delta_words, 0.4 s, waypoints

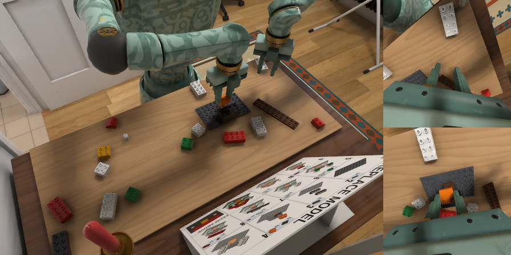R 101 603 535, 0 100 0, 87 0 49, 30. L 253 601 649, 1 100 0, 96 -1 -29, 32. Base. Camera 1470, 0 82 57, 100 0 0

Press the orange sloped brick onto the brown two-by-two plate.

R right 4 down 9 away 2 cw 1 close 29 L right 0 B500500500
